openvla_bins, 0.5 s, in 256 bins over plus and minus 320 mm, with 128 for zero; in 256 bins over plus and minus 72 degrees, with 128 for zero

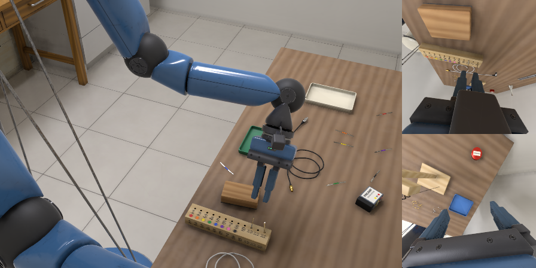R 38 367 522, 7 79 61, 23 58 -78, 94. L 133 133 942, -23 96 13, 92 26 -28, 15. Camera 815, 0 -76 -65

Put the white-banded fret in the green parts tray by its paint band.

128 128 128 128 128 128 255 128 132 129 127 129 129 41
